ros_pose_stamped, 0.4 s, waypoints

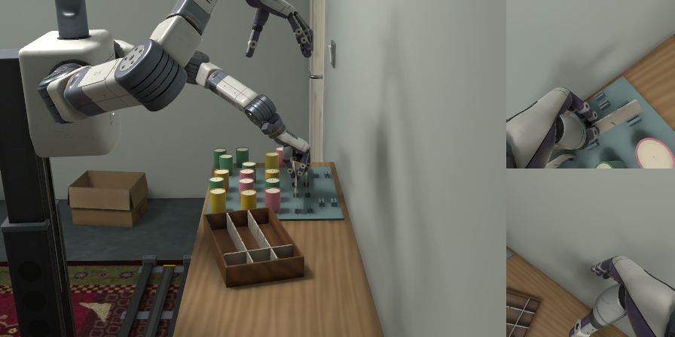R 519 -247 549, 0 0 -100, 100 0 0, 96, tips 15 -12 123, 21 106 124, 4 106 125, -13 107 122, -28 104 102. L 613 198 102, 0 0 -100, -100 8 0, 0, tips 15 -38 124, 24 -51 126, 6 -52 125, -10 -40 59, -21 -40 53. Base. Camera 393 -1598 786, 5 94 -34, 100 -6 -2
right_pose: {position: {x: 0.5192, y: -0.2468, z: 0.5492}, orientation: {x: -0.707, y: -0.707, z: 0.000, w: 0.000}}
right_gripper: {position: 0.0960}
right_thumb: {thumb_x: 0.0149, thumb_y: -0.0120, thumb_z: 0.1231}
right_index: {index_x: 0.0211, index_y: 0.1057, index_z: 0.1242}
right_middle: {middle_x: 0.0039, middle_y: 0.1063, middle_z: 0.1253}
right_ring: {ring_x: -0.0125, ring_y: 0.1067, ring_z: 0.1216}
right_little: {little_x: -0.0281, little_y: 0.1044, little_z: 0.1022}
left_pose: {position: {x: 0.6135, y: 0.1978, z: 0.1024}, orientation: {x: 0.678, y: -0.735, z: 0.000, w: 0.000}}
left_gripper: {position: 0.0000}
left_thumb: {thumb_x: 0.0150, thumb_y: -0.0380, thumb_z: 0.1240}
left_index: {index_x: 0.0239, index_y: -0.0512, index_z: 0.1255}
left_middle: {middle_x: 0.0059, middle_y: -0.0520, middle_z: 0.1250}
left_ring: {ring_x: -0.0098, ring_y: -0.0401, ring_z: 0.0588}
left_little: {little_x: -0.0213, little_y: -0.0397, little_z: 0.0535}
base: {forward: 0.0000, left: 0.0000, turn_left: 0.000}

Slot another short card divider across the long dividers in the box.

left_pose: {position: {x: 0.6004, y: 0.1698, z: 0.1203}, orientation: {x: 0.637, y: -0.771, z: 0.000, w: 0.001}}
left_thumb: {thumb_x: 0.0164, thumb_y: -0.0495, thumb_z: 0.1201}
left_index: {index_x: 0.0221, index_y: -0.0446, index_z: 0.1230}
left_middle: {middle_x: 0.0055, middle_y: -0.0463, middle_z: 0.1221}
left_ring: {ring_x: -0.0098, ring_y: -0.0410, ring_z: 0.0568}
left_little: {little_x: -0.0216, little_y: -0.0414, little_z: 0.0507}
base: {forward: 0.0000, left: 0.0001, turn_left: 0.000}
